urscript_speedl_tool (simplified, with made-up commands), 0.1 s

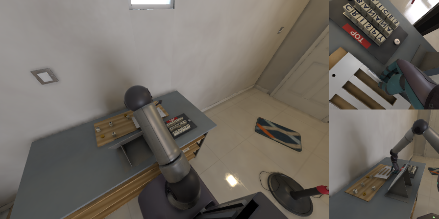R -102 731 600, -28 84 47, 52 54 -66, 5, tips 16 34 125, 21 55 126, 3 53 125, -12 49 121, -28 51 109. Base. Head -31 44. Camera 1517, 0 70 71, 100 0 0

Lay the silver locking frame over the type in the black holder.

speedl(in_tool([0.005, -0.040, -0.060, 0.00, 0.00, 0.00]), a=5)
rq_move(255)
set_thumb([0.001, 0.016, -0.008])
set_index([0.000, 0.000, 0.000])
set_middle([0.000, 0.000, 0.000])
set_ring([0.000, 0.000, 0.000])
set_little([0.000, 0.000, 0.000])
set_base([0.000, 0.000, 0.00])
set_head([0.00, 0.00])
